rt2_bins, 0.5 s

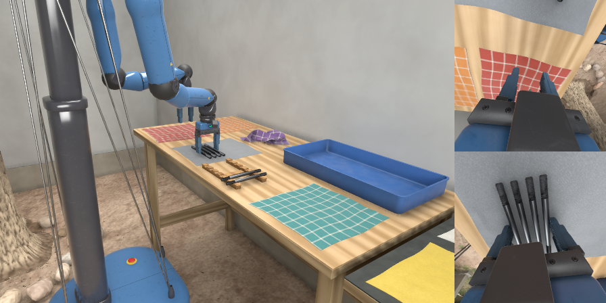R 417 2 17, -1 0 -100, 100 1 -1, 78. L 420 221 101, -1 0 -100, -100 0 1, 45. Base. Camera -265 -1200 478, 52 79 -32, 84 -54 1

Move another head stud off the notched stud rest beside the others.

0 128 128 128 128 128 128 63 128 128 128 128 128 128 133 128 128 128
